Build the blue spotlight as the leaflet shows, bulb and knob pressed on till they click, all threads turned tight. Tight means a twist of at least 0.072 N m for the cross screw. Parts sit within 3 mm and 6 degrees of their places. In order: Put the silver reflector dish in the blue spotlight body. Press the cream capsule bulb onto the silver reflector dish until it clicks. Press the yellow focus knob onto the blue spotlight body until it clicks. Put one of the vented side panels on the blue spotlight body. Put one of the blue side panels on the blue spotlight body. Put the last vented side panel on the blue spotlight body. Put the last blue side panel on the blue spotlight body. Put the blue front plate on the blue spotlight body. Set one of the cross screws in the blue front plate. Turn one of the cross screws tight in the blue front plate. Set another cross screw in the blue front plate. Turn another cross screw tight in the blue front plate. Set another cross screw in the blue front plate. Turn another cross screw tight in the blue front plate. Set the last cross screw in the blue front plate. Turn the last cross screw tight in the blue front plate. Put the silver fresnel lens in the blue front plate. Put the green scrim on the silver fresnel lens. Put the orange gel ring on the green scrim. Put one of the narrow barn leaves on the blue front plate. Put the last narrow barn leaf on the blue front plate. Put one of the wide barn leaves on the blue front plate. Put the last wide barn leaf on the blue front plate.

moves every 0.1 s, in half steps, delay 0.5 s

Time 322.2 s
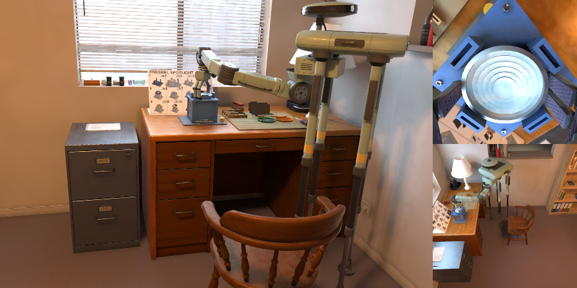C517 R485597810500600500452500412112e519554728

hold
hold
hold
hold
hold
R500500500500500500510
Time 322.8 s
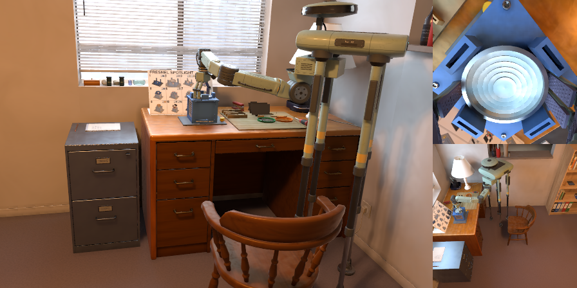C517 R485599810500600500452500412112e519555728

hold
hold
hold
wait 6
R500496500
R500490500
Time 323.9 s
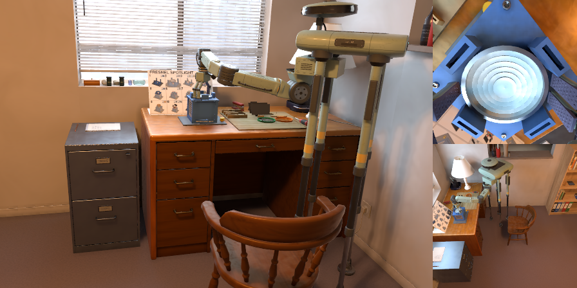C517 R485599810500600500452500412120e519555728

R503476501
R507462501
R524446503500502500500
R544440507e512452501
R571462511e513452491
R594494513500502500500e509472487
R602518515499504498500
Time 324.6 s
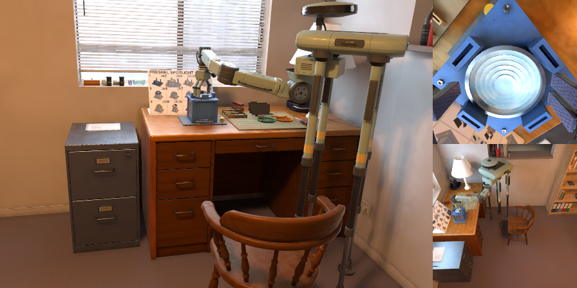C517 R486595810500600500452500412120e519554728

R602528515
R605530516501504497500
R605530516
R600530516499504498500
R602530515499504498500
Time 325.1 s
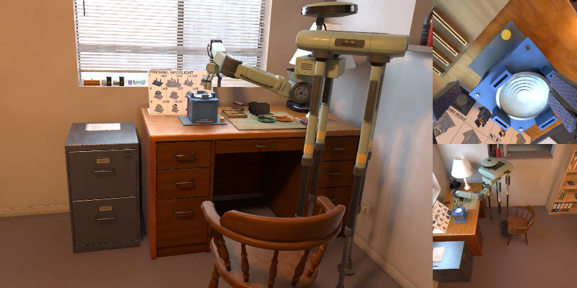C517 R503587813499600500450500413120e522544726

R605530516501504497500
R602530515501504497500e495518538
R602530515502504499500
R602530515500504500500
R603530517499504498500
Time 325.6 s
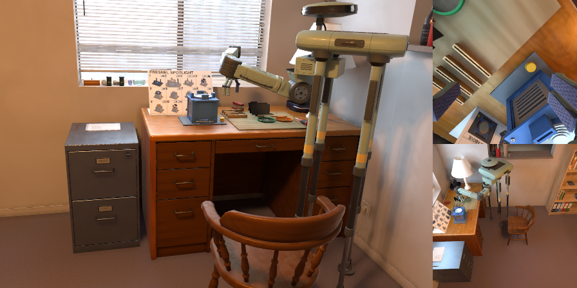C517 R532595817499600499448499415120e521545728

R601532518499504498500
R596540516
R587552512502502499500
R570568509
R544574507501502497500
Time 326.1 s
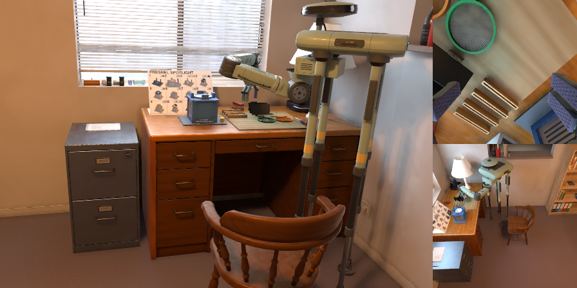C517 R560603822499600500445499417120e521546739

R522568504
R510552502
R503526501
R500508500
hold
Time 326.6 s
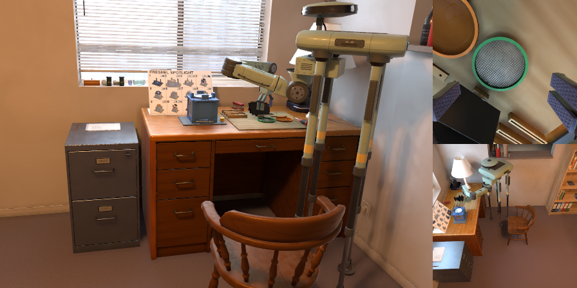C517 R583618826499600500443499418120e524548757

hold
R500514500
R500528500
R500530500
R500526500
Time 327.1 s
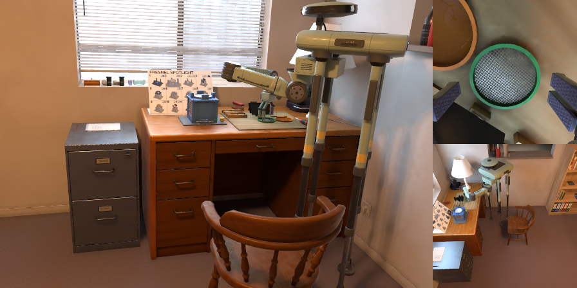C517 R585627826500600500443500418120e523554761

R502516499
hold
hold
R498498501500500500482
hold
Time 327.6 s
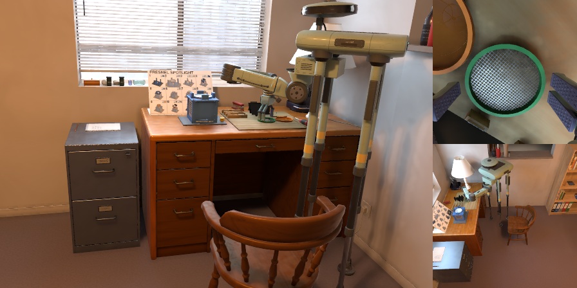C517 R585632826500600500443500418120e523556761

R500500500
hold
hold
hold
hold
hold
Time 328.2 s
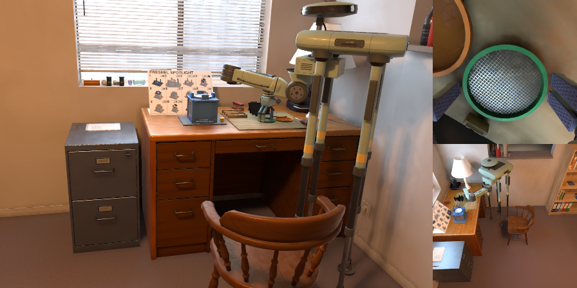C517 R585634826500600500443500418120e523557762

hold
hold
R500492500
R498482501
R497466499
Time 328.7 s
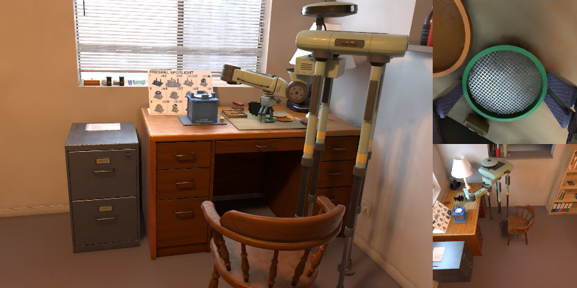C517 R585634826500600500443500418112e523557762

R492452497
R480432497
R463418494
R441422490498498501500
R420434489
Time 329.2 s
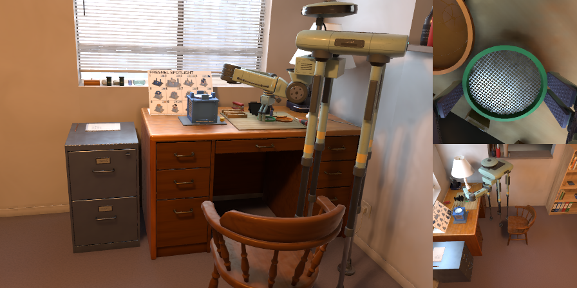C517 R585631826500600500443500418111e523556761

R406446487500498500500
R399452486500496500500
R401458485
R401458485499496503500
R398456485
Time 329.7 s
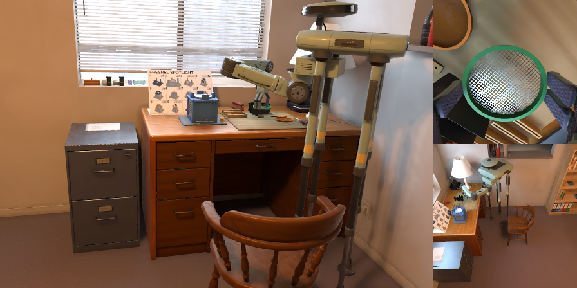C517 R574612824500600500443500418111e522548752

R401456485500496500500
R398458485500496500500
R398458485499496503500
R401458485499496503500
R399456486501496502500
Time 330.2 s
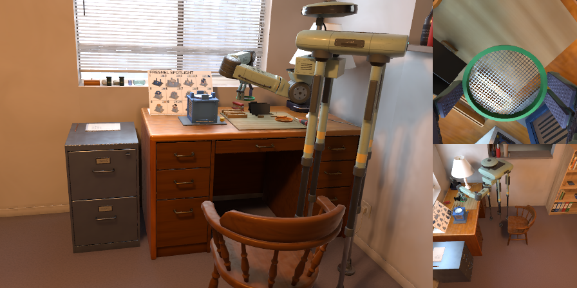C517 R547599820500600500446500416111e521546735

R401458485501496502500
R401458485
R398462485499496503500
R399474486
R414510490
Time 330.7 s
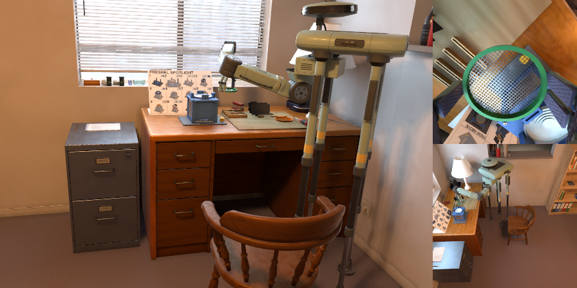C517 R522588816501600500448500415111e521544727

R436546492
R464560496
R486554498501498502500
R498530501
hold
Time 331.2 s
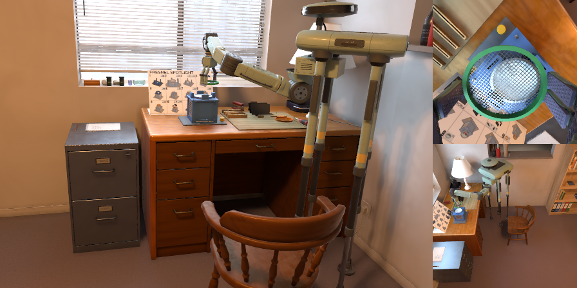C517 R492578811501600500451501413111e522542729

hold
R501500502
hold
hold
R500502500
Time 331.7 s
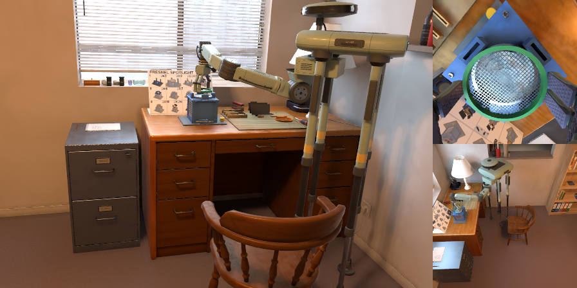C517 R485589810500600500451500413111e520548729

R500506500
R499510498
R499512498
R500512500
R500510500
R500510500
R502510499
R502510499
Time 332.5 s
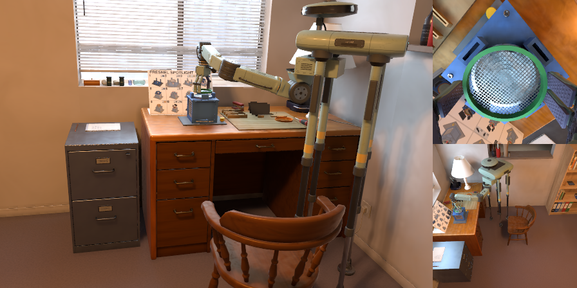C517 R485590810500600500451500413111e520549729

R500512500
R500512500
R500510500
R500508500
hold
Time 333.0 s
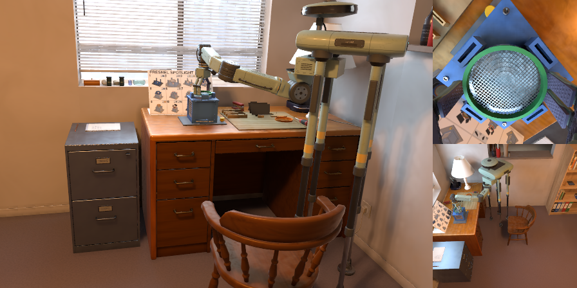C517 R485593810500600500451500413111e520550728

R500500500
hold
hold
hold
hold
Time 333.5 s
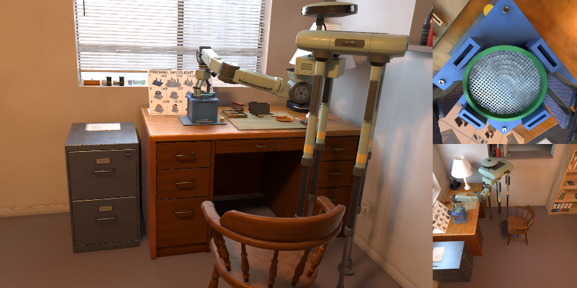C517 R486596810500600500451500413111e519552728

hold
R498500501500500500510
hold
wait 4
R500496500
R502490499
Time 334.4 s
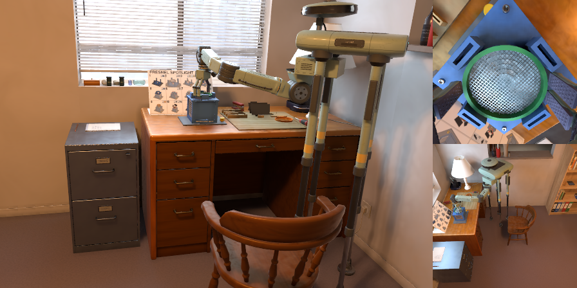C517 R485596810500600500451500413119e519552728

R503476501
R507462501
R524448503
R548444507
R574472509
R594506513499498498500
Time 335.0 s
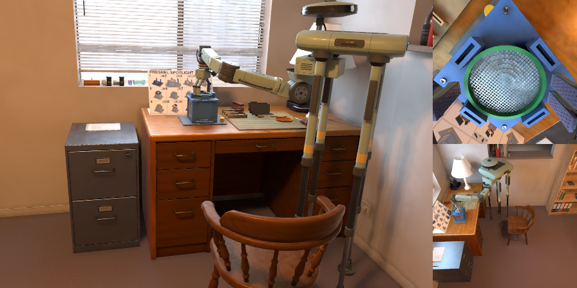C517 R485595810500600500451500413120e520551728

R601530514
R600538512
R600540512
R601540514499498498500
R599540515
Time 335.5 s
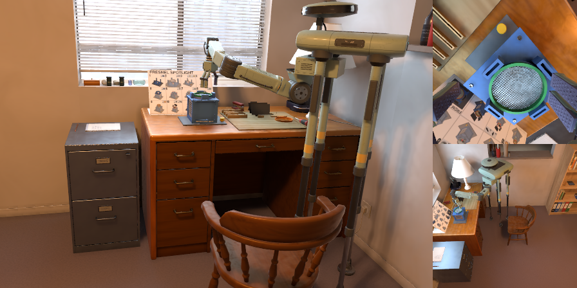C517 R496584811499600500451500413120e521545727

R599542515501498497500
R601542514
R603542513499498498500
R601540514
R601540514
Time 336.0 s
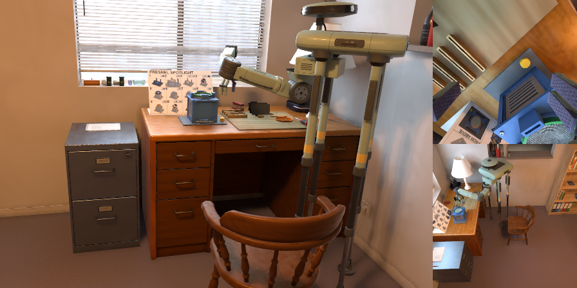C517 R526594816499600500453499412120e521547726

R603542513501498497500
R601540514
R601540514502498499500
R601540514
R601540514
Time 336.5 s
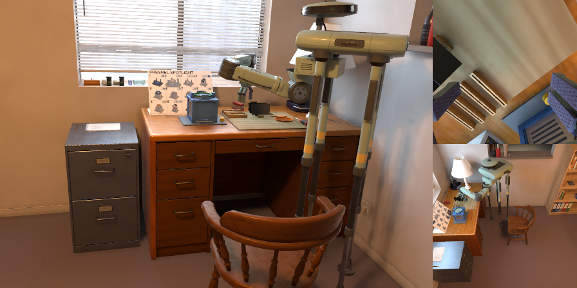C517 R553605820499600499454499411120e520548735

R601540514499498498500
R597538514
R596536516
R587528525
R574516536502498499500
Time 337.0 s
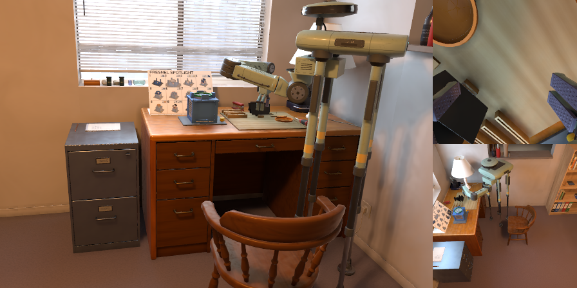C517 R581617824499600500456500410120e522549753

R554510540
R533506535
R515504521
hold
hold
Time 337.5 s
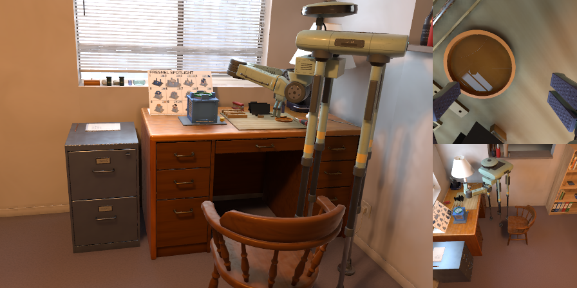C517 R607626829500600499457499410120e532551777

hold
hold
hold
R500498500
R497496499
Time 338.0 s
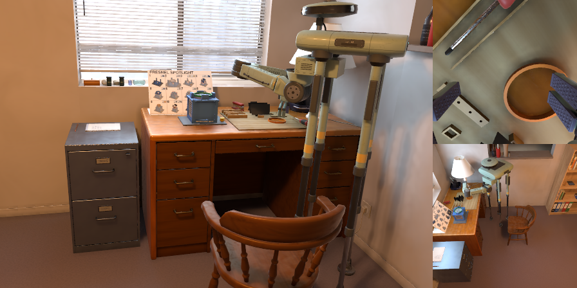C517 R613627835500600500458500409120e538553787

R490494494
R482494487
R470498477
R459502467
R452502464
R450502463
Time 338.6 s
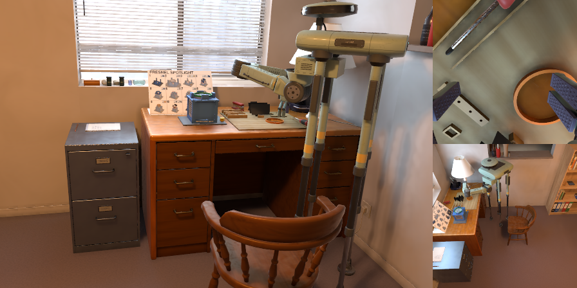C517 R613627835500600500458500409120e538552787

R460504469
R470504477
R483502488
R494502496
hold
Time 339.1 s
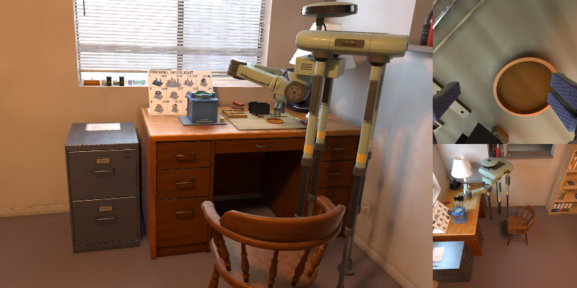C517 R604626828500600500458500409120e531552776

hold
R501512502
R501526502
R500532500
R500526500
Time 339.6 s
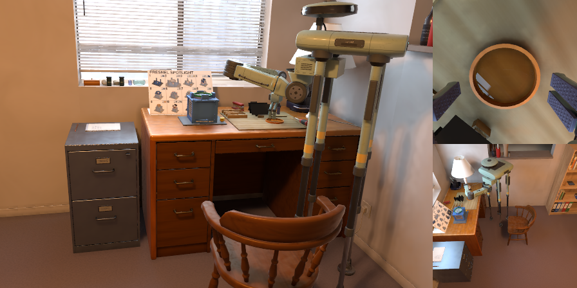C517 R597627823500600500458500409120e527552768

R499514498
R500504500
hold
R500500500500500500482
hold
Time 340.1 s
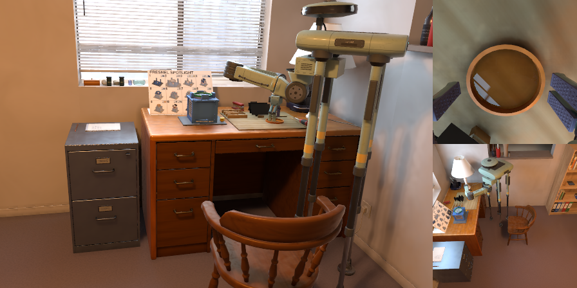C517 R597632823500600500458500409120e527554769

hold
hold
hold
hold
hold
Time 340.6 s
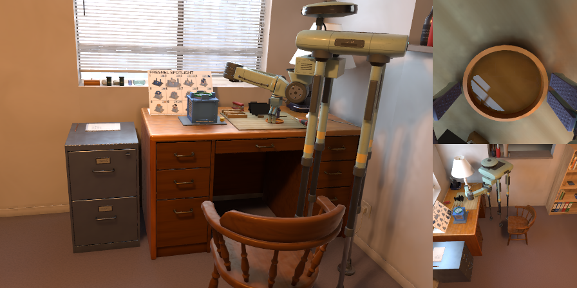C517 R597634823500600500458500409119e527555769

hold
R500492500
R500482500
R496468500
R490452498
R472440498
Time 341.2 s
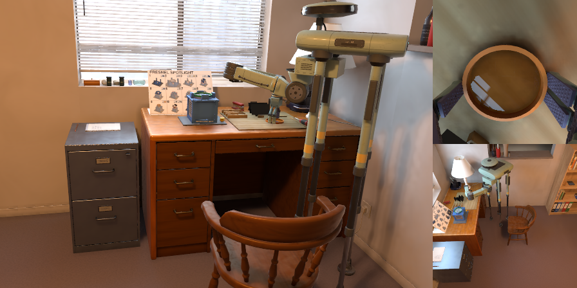C517 R597634823500600500458500409111e527555769

R451434496
R427440492500502500500
R410450490
R401456490
R402460489498502501500
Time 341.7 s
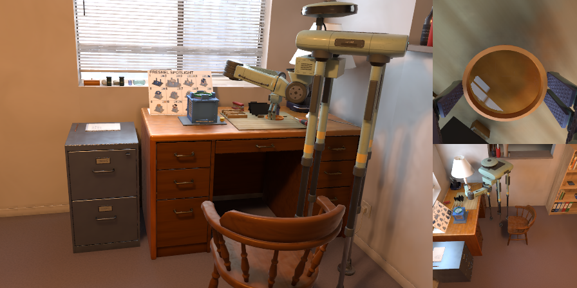C517 R596628823500600500458500409111e526552767

R401458490
R401458490498502501500
R401458490
R402458489501502502500
R401456490501502502500
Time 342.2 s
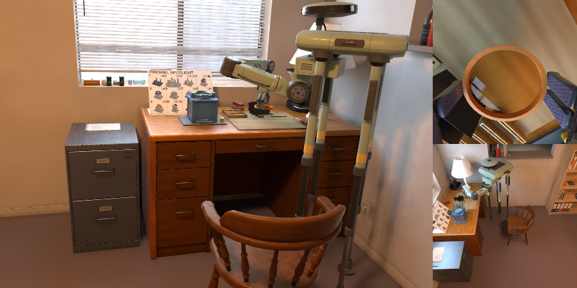C517 R576611821501600501457501410111e522547748

R403460491
R401458490498502501500
R402458489
R403458491501502502500
R401458490
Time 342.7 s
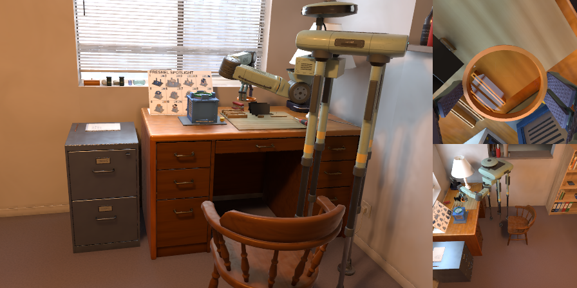C517 R548599818501600500455501411111e521547732

R401458490499502503500
R402458492
R402464492
R403478491501502502500
R418514492
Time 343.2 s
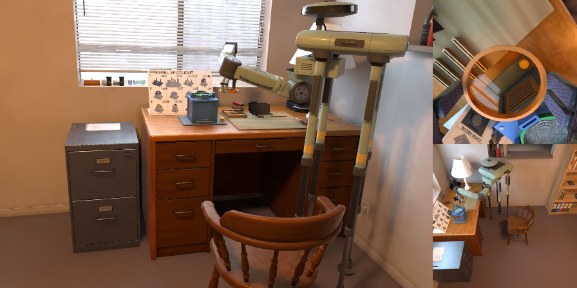C517 R522588814501600500453501412111e521546726

R436548494
R466558499
R489550501
R500528500
R500510500
